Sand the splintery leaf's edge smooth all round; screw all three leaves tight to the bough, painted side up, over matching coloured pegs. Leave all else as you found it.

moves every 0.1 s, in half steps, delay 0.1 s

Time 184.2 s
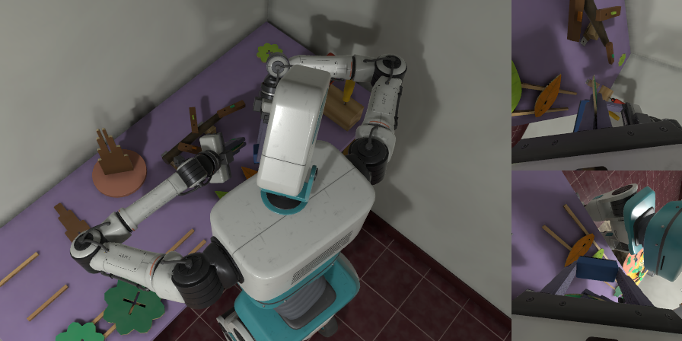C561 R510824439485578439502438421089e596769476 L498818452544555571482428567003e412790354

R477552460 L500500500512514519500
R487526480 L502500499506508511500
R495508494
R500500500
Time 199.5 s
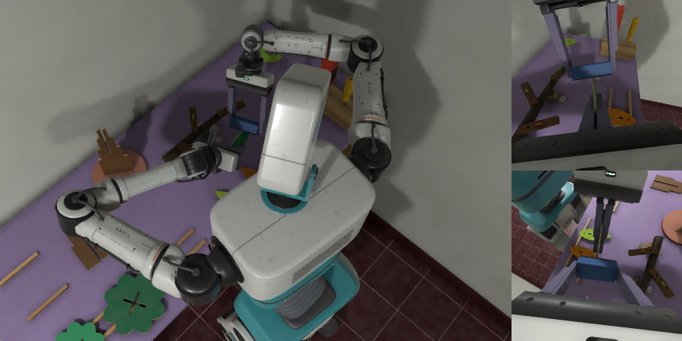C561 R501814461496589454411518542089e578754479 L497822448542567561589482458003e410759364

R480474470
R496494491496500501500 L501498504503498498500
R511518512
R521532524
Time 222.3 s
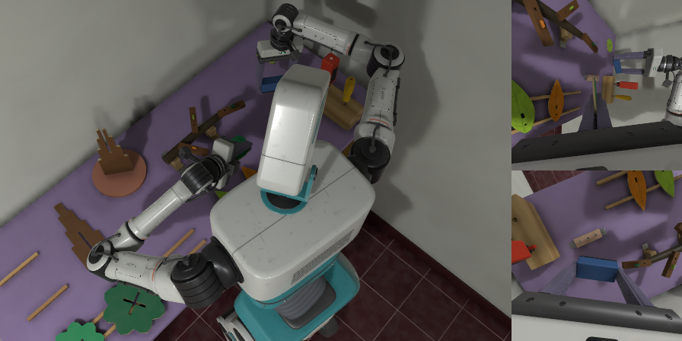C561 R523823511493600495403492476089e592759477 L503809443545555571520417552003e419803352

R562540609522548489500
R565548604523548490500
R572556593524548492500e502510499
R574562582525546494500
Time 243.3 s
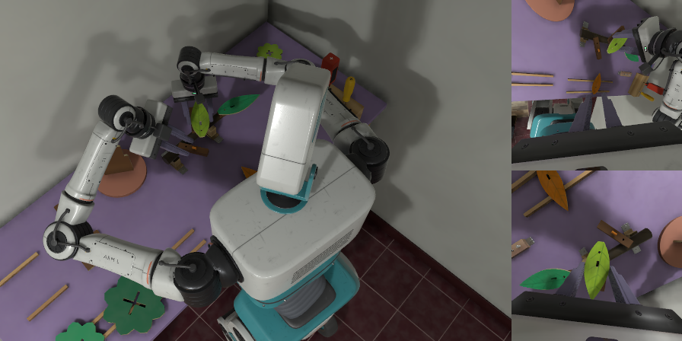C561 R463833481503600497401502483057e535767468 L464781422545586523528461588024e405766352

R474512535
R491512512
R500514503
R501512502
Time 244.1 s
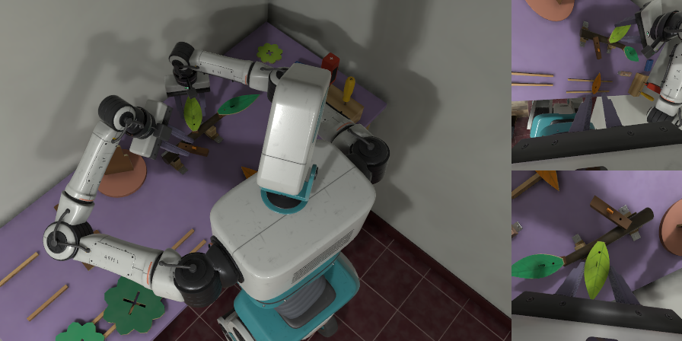C561 R457837489502600498401502483057e526767462 L464780422545586523528461588024e405766352

hold
R500508500500500500516
hold
hold
hold
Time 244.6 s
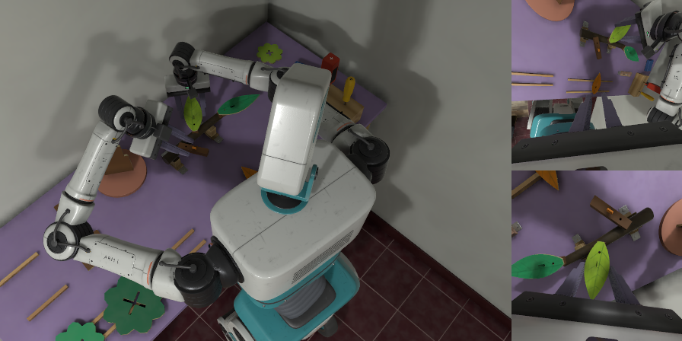C561 R457838489502600499401501483057e526767462 L464780422545586523528461588024e405766352

hold
hold
R499490498
R500476500
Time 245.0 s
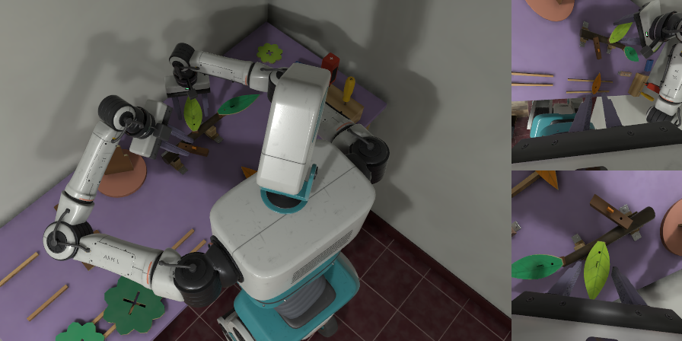C561 R457839489502600498402502483073e526768462 L464781422545586523528461588024e405766352

R500460500
R501444502
R500450500
R500476500
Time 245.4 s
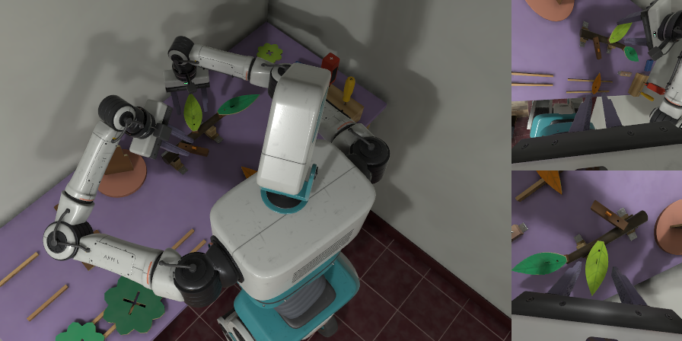C561 R457830489502600499401502483073e526764463 L464780422545586523528461588024e405766352

hold
hold
hold
R522494479500492500503
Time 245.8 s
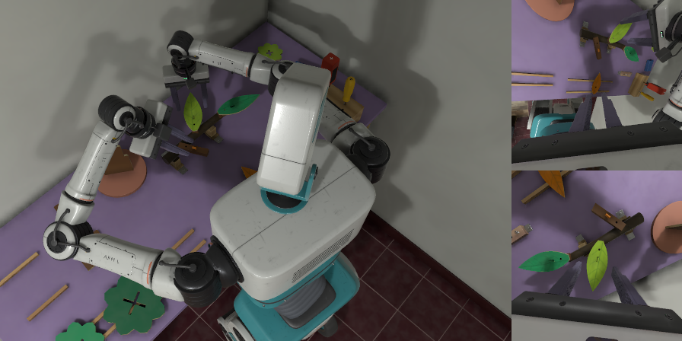C561 R457827489502600498401502483073e526762463 L464780422545586523528461588024e405766352

R545488456500484500500
R565490444500480500500
R575496434500478500500
R580504427500474500500
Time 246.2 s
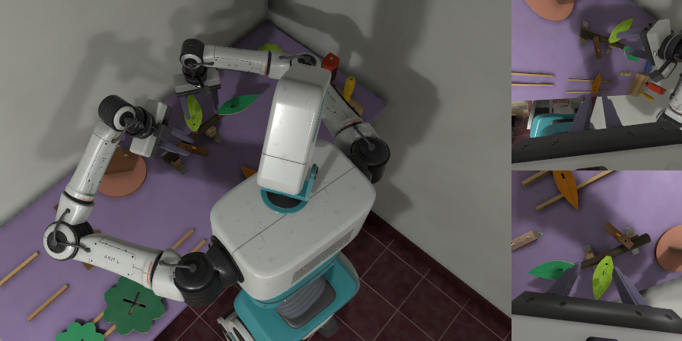C561 R468825479502600500404501471076e539763471 L464780422545586523528461588024e405766352

R584510422499472498500
R587518420499472498500
R589524418499472498500
R587530420499472498500
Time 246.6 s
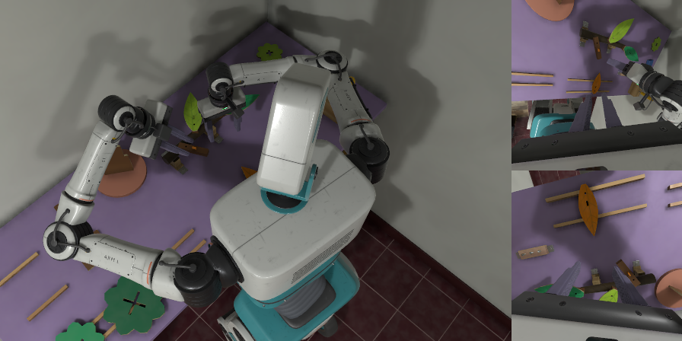C561 R487828461501600501413501451076e557766477 L464780422546586523528461588024e405766352

R586534421499472498500
R584540422498472497500
R582548426498472497500
R569546436499476498500
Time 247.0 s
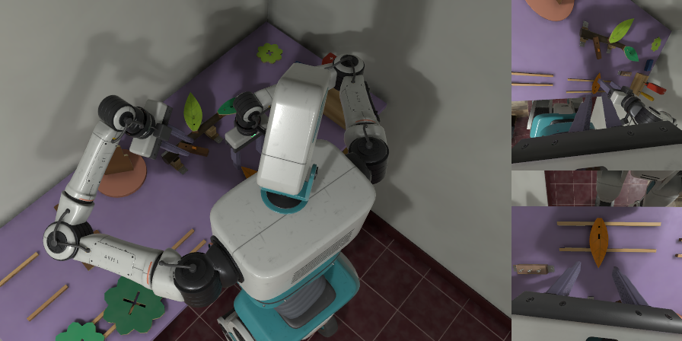C561 R505836444501600501425502434076e569771478 L464780422546586523528461588024e405766352

R554540449500480500500
R534526469499488498500
R513510488
L500500500
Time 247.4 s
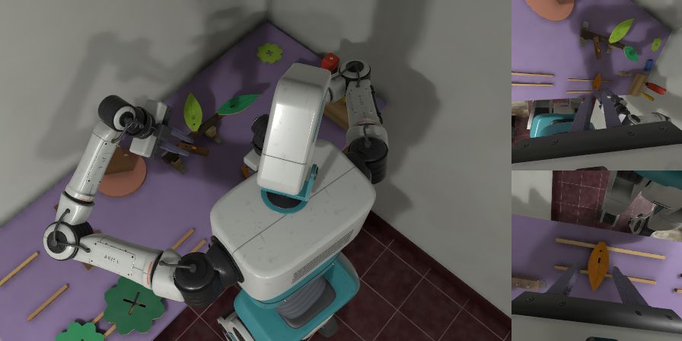C561 R515843435501600502434502425076e575776477 L464780422545586523528461588024e405766352

hold
hold
hold
R498500501
R500500503
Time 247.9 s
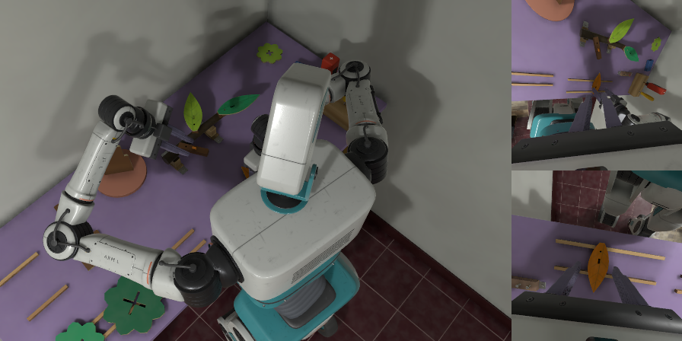C561 R515843435502600501434502425076e575776477 L464780422545586523528461588024e405766352

hold
hold
R498504501
R497522500498500501500
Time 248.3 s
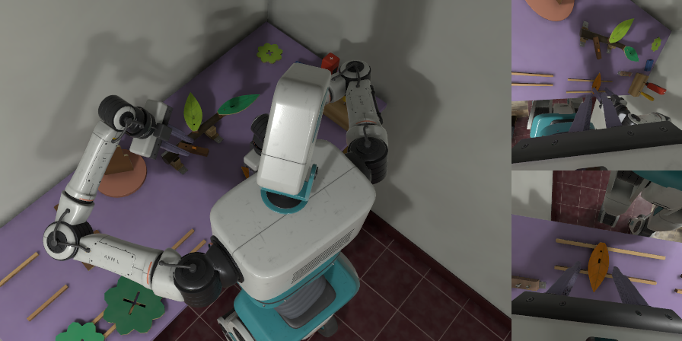C561 R515843435502600501434502425076e576776477 L464780422545586523528461588024e405766352

R495542496
R494552499500502503500
R493550498
R497534500
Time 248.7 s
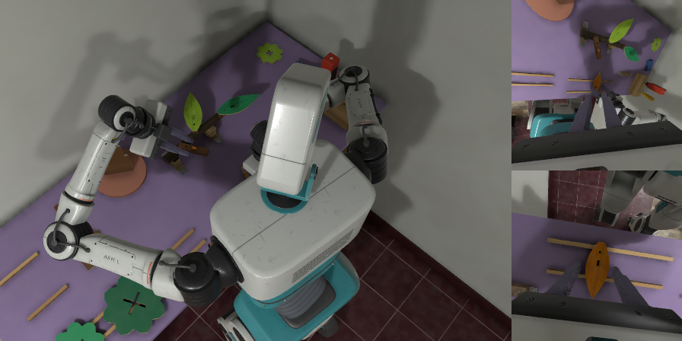C561 R514853435501600500433501426076e576780476 L464780422545586523528461588024e405766352

R499516498
R500506500
hold
hold
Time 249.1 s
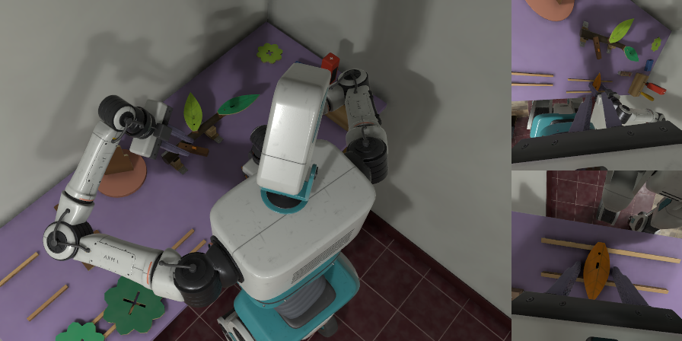C561 R514856435500600500433500425076e576783476 L464780422545586523528461588024e405766352

R500500500498500501477
hold
R500500500500500500500
hold
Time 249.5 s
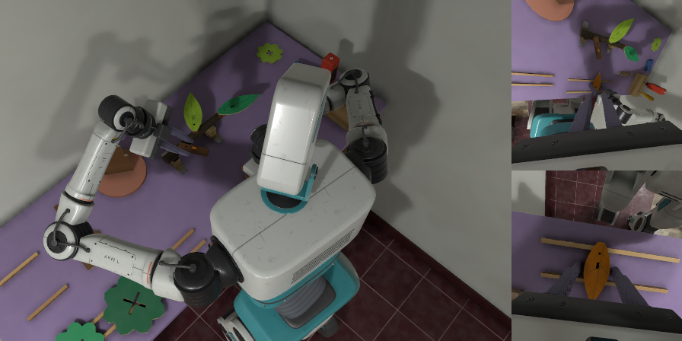C561 R514856435500600500433499426076e577783476 L464780422545586523528461588024e405766352

hold
hold
hold
hold
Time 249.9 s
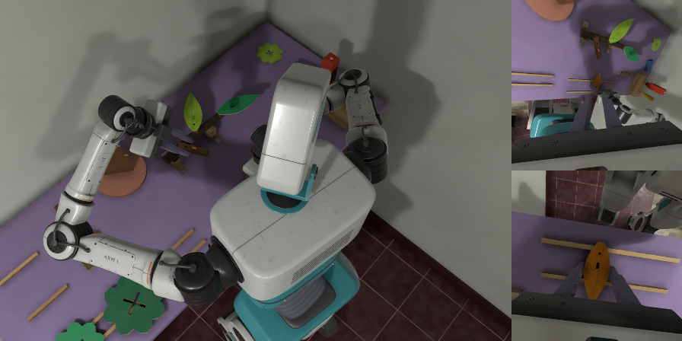C561 R514856435500600500433500426058e577783476 L464780422545586523528461588024e405766352

R500498500
R500486500
R500470500
R500450500e494472509
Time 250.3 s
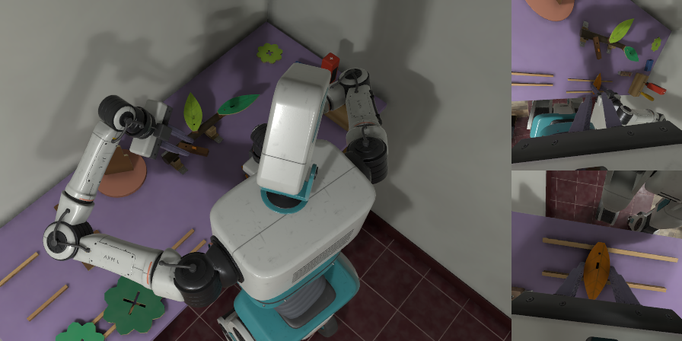C561 R514854435500600500433500426057e577782476 L464780422545586523528461588024e405766352

R500438500e493464510
R500458500
R502486499
hold
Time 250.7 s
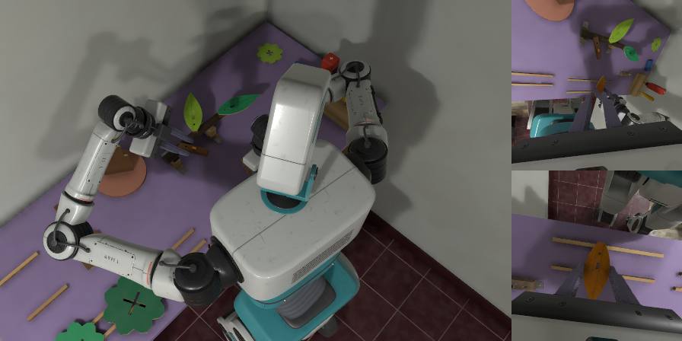C561 R514844435500600500433500426057e576776477 L464780422545586523528461588024e405766352

hold
R488492501500476500500 L478500484
R477482500500452500500 L456500465
R468476497501434502500 L438500451
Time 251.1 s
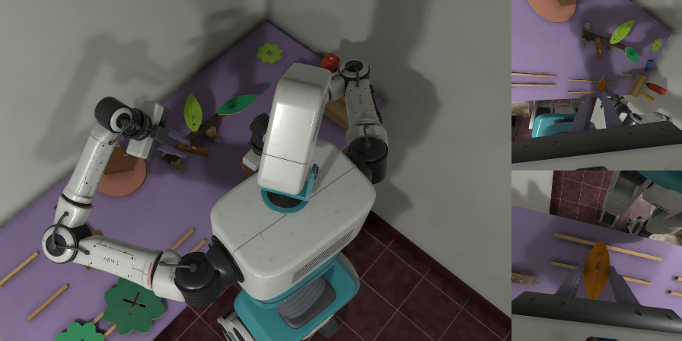C561 R512843435500600500443500418057e575776478 L461780420545586523528461588024e405766350

R462474496501422502500 L428502444
R459476496500418500500 L426502441
R458478497500416500500 L426500441
R458478497501416502500 L426500441e496482418
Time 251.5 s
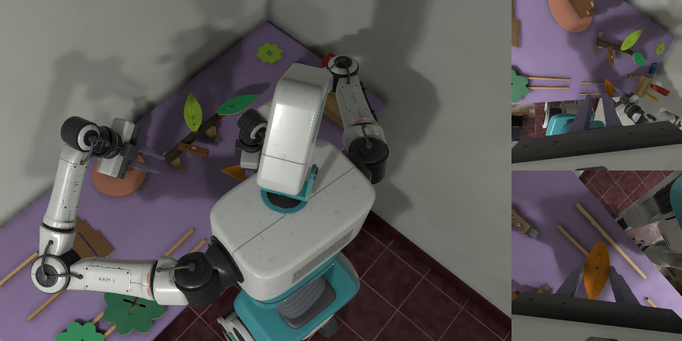C561 R504837434500600500499500400057e566772478 L445781407546586524528461588024e402768335

R456480498501416502500 L427500442e500478423
R455482496501416502500 L440498453e503488450
R455484496501416502500 L455500466e503496468
R455486496501416502500 L477502482
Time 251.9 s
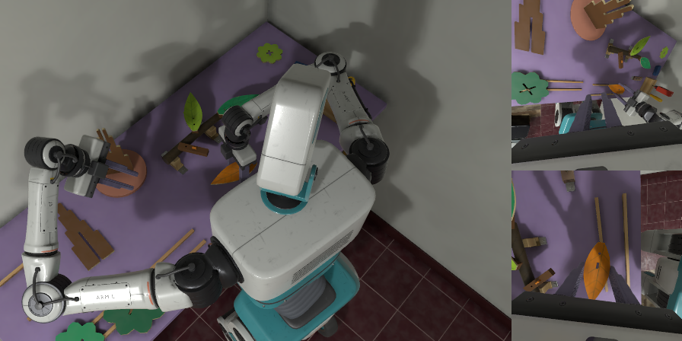C561 R494833433499600500560501420057e557768477 L430780396546586524528461588024e402765319

R455488496501416502500
R453490498501416502500 L500500500
R453492498501416502500
R452494496501416502500
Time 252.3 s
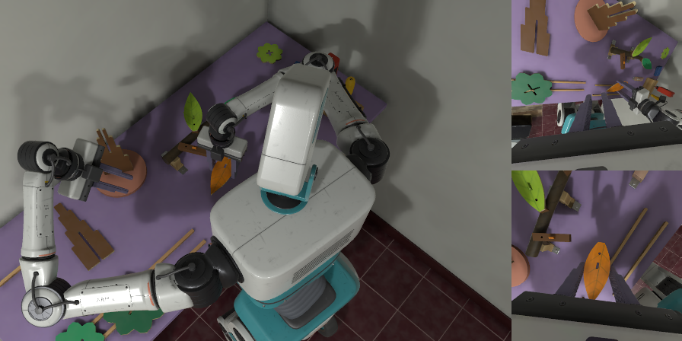C561 R483830433498600500596502473057e548766475 L429780394545586523528461588024e402765317

R452496496501416502500
R452496496502416503500
R452498496502416503500
R452502496504416502500
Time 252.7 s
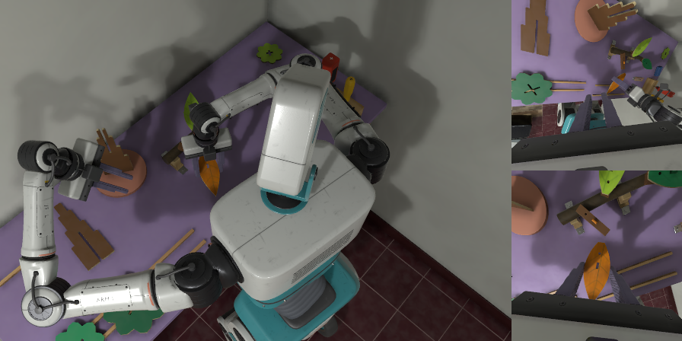C561 R473829432497600499593503536057e540764471 L429781395545586523528461588024e402765317

R452504496504416502500
R453508498503416500500
R456512498503420500500
R465512496502432503500
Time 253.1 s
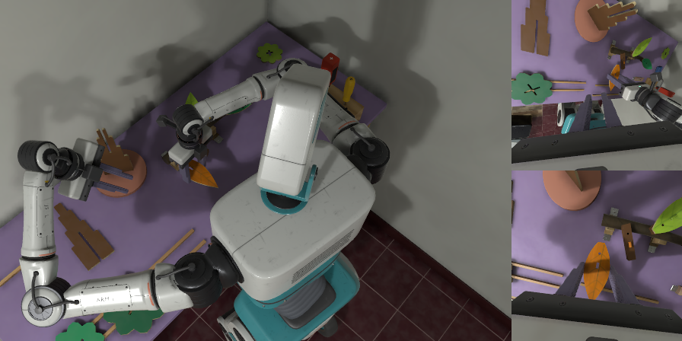C561 R462831431498600500553502585057e531764467 L429781395545586523528461588024e402765317

R475510496502450503500
R486504498501474502500
R496502501500492500500
R500500500500498500500
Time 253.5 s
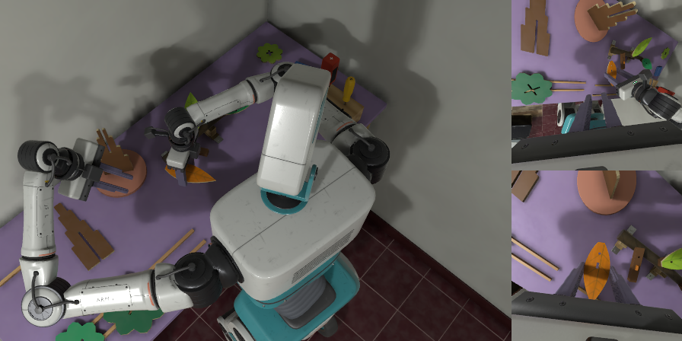C561 R457832430496600500524501597057e527764464 L429780395545586523528461588024e402765317

hold
hold
hold
R508506534
R516510565
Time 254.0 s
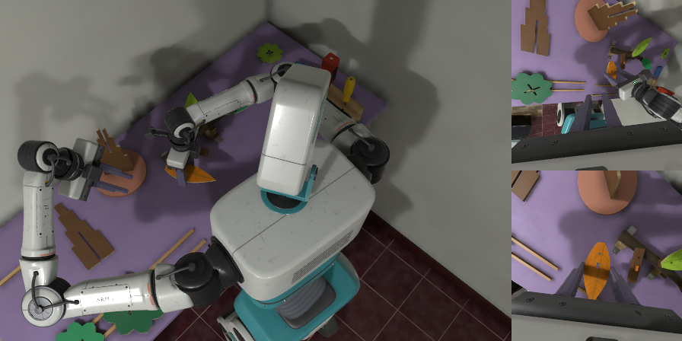C561 R458833431496600500523501597057e527764464 L429781394545586523528461588024e402765317

R520512577
R519512576
R516512575
R517514570500500497500
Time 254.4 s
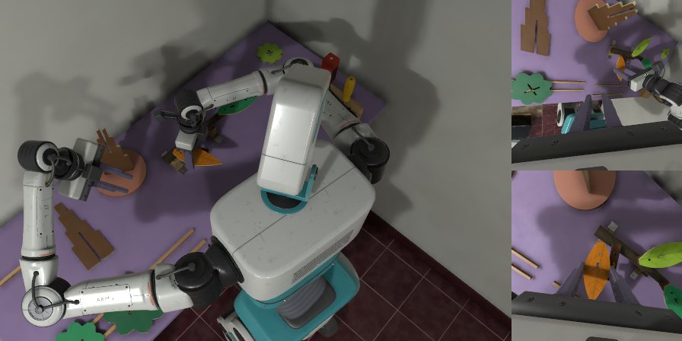C561 R462835448496600499524502597057e535765469 L429780395545586523528461588024e402765317

R512514543
R504514515
R498514501
R499512498
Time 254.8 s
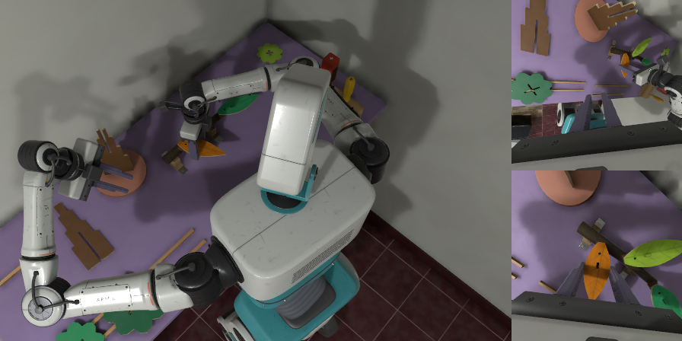C561 R464838456498600499523501597057e539766471 L429781395545586523528461588024e402765317

R500514500
R500514500
hold
hold
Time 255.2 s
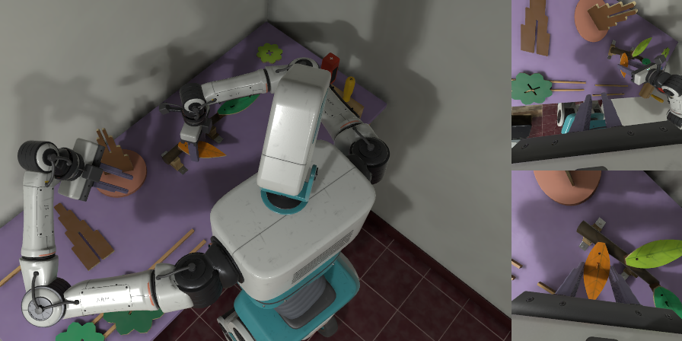C561 R464840456498600500524501597057e539767471 L429780394545586523528461588024e402765317

hold
R500508500498500501516
hold
hold
R500508500500500500500
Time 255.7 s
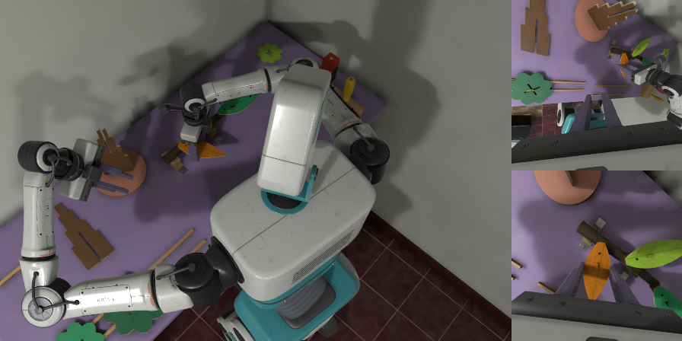C561 R464840456497600499523501597061e539767471 L429780394545586523528461588024e402765317

R497502500
hold
R500490500
R500476500
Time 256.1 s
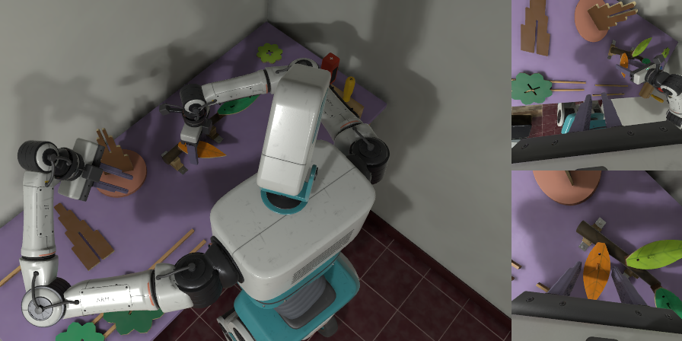C561 R464841456497600499523501597073e539768471 L429780394545586523528461588024e402765317

R500458500
R500442500
R500452500
R500478500
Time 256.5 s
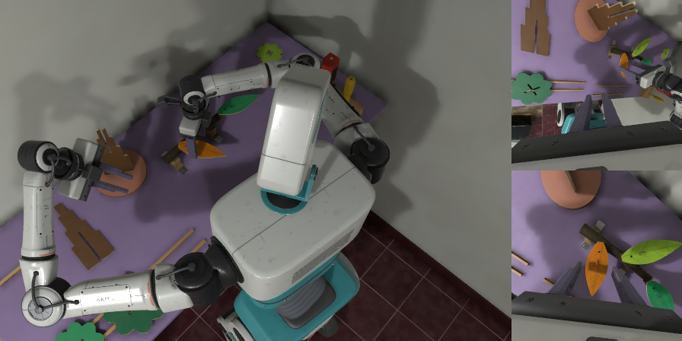C561 R464831456497600500523501597073e539764471 L429780395545586523528461588024e402765317

R500496500
hold
hold
R518478511500506500460
R541460522500512500460
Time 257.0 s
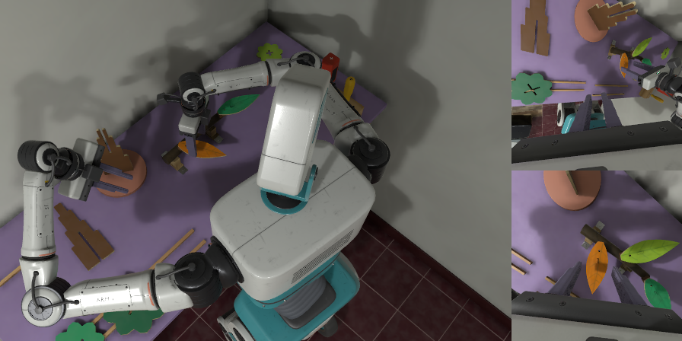C561 R464829456497600499524501597073e539762471 L429780395545586523528461588024e402765317

R569470536499514498460
R588492547499518498500
R596512551499520498500
R596526551500518497466
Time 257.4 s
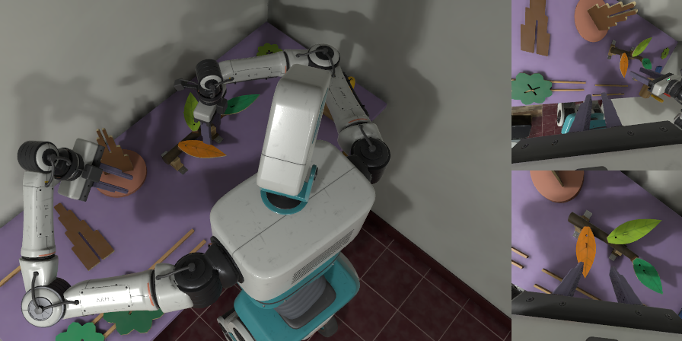C561 R478824463497600500534501594052e553760477 L429780395545586523528461588024e402765317

R594536549500518497500
R590542547500520497500
R590544547500520497500
R590546547499518498500
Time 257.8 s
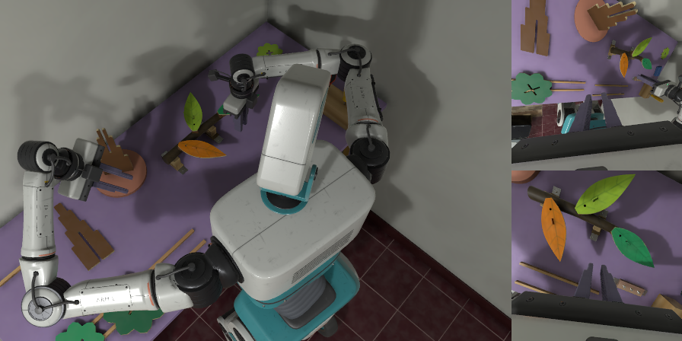C561 R499831474498600500548501588018e575763479 L429780395545586523528461588024e402765317

R589548546499518498500e576508488
R584548545500518497500e569504486
R570540537500516497500
R553528528500512497500
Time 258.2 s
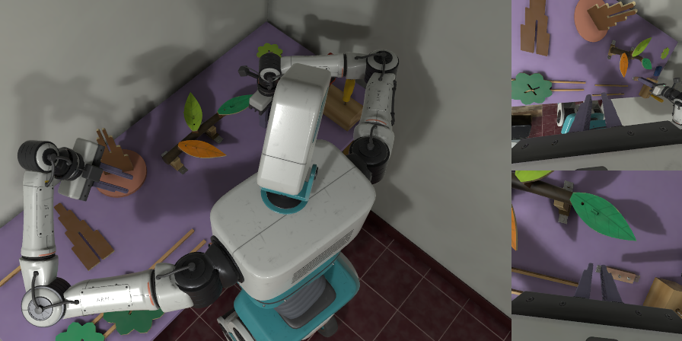C561 R518841484499600500560501580018e593765477 L429780395545586523528461588024e402765317

R528512517
R509504506
R500500500500500500500
hold
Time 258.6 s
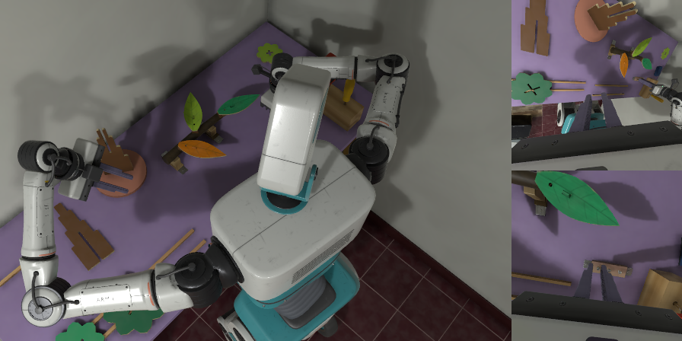C561 R526845488500600500564500577018e599766475 L429781395545586523528461588024e402765317

hold
hold
R516492511500502500500
R531484522500504500500
R534482525501504502500
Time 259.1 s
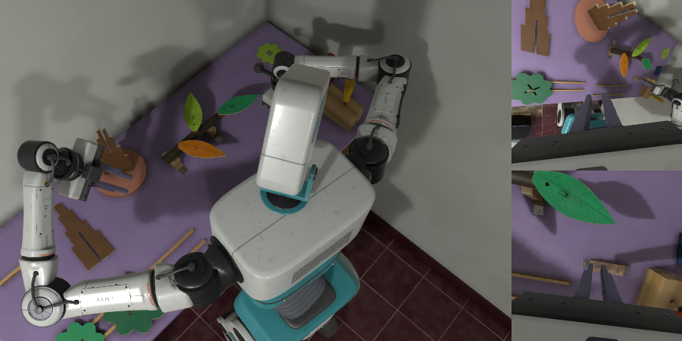C561 R528844490500600500565500576018e600766475 L429781395545586523528461588024e402765317

R528484521501504502500
R517490512
hold
hold
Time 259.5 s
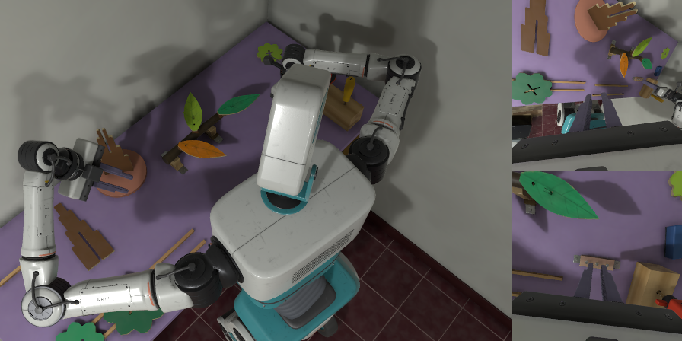C561 R533841494499600500567500574018e605764473 L429780395545586523528461588024e402765317

R500500500
R500504500
R500532500499500498500
R500560500
R501552502
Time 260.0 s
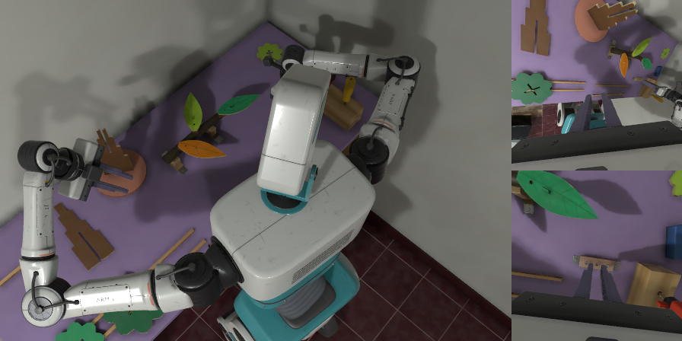C561 R533844494500600500567500574018e604765473 L429780394545586523528461588024e402765317

R501526502
R500510500
hold
hold
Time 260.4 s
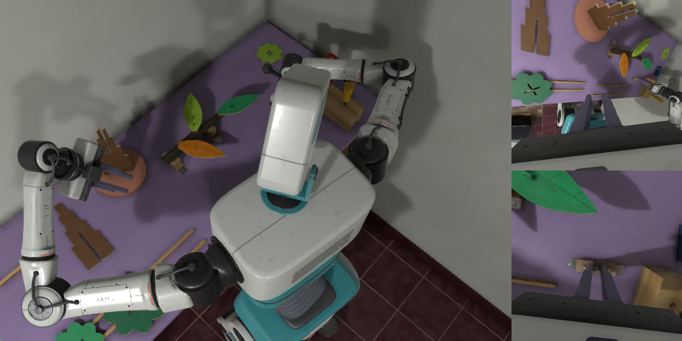C561 R533852494500600500567500575018e603768473 L429780395545586523528461588024e402765317

R500500500500502500481
hold
hold
hold
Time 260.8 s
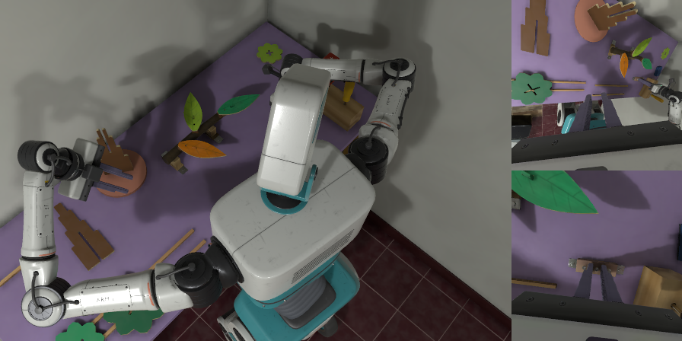C561 R533852494500600500567500574012e603768473 L429780395545586523528461588024e402765317

hold
hold
R500496500
R500486500
R500472500
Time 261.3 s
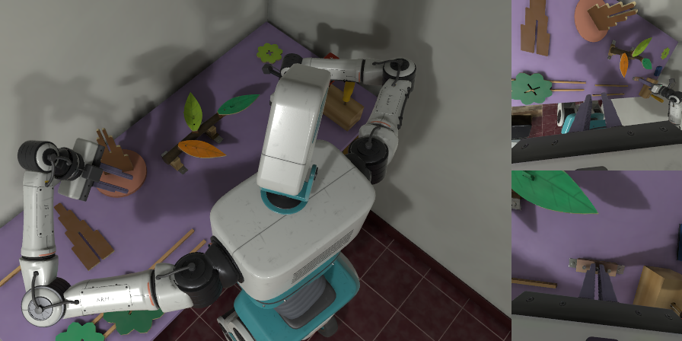C561 R533851494500600500567500574008e603768473 L429781395545586523528461588024e402765317

R500458500
R500450500
R500466500
hold
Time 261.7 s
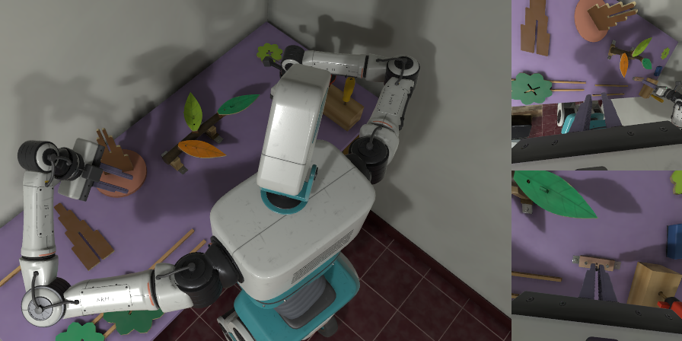C561 R533842494500600500567500574008e605765473 L429780395545586523528461588024e402765317

hold
hold
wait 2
R468490501
R434478502e440494523
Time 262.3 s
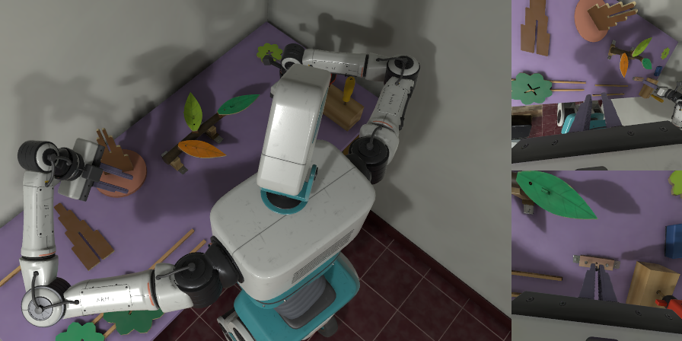C561 R533842494500600500567500574008e605765473 L429780395545586523528461588024e402765317

R408468501e418488527
R394462502
R387462502
R385466503
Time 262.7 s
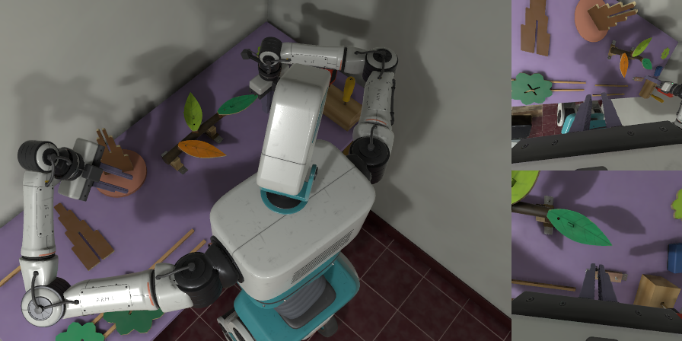C561 R514835494500600499567500574008e587763478 L429780395545586523528461588024e402765317

R385472503
R390480503
R408498504
R434512502
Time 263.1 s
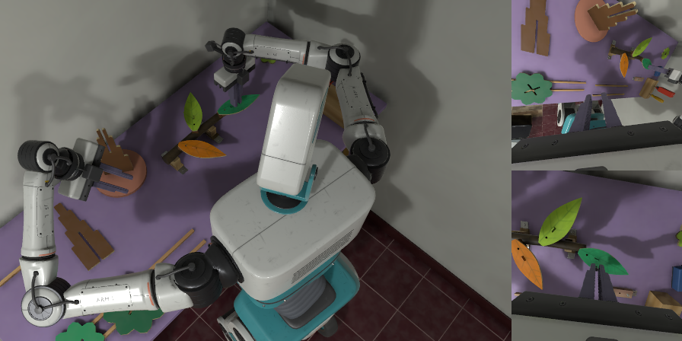C561 R489829495501600499567500574008e562761478 L429781395545586523528461588024e402765317

R467514502
hold
hold
hold
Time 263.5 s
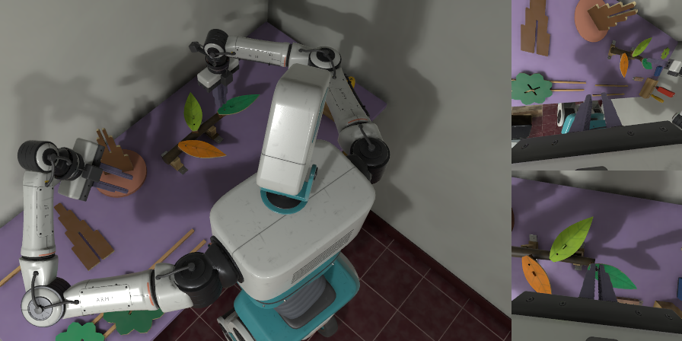C561 R480831495500600500567500574008e552762476 L429781395545586523528461588024e402765317

R510506493
R519510486
R516510491
R505508496
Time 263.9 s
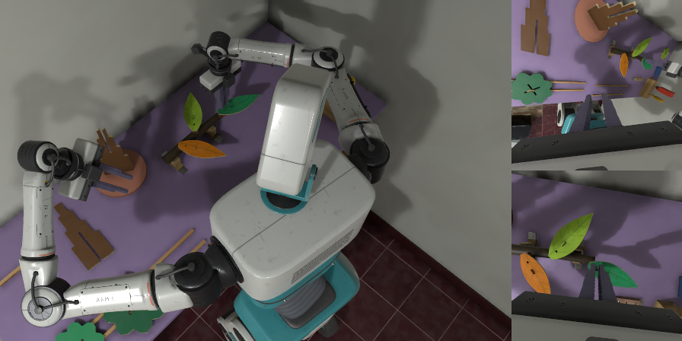C561 R482832494500600500567500574008e555763477 L429781395545586523528461588024e402765317

R500508500
R500508500
R500506500
R500506500
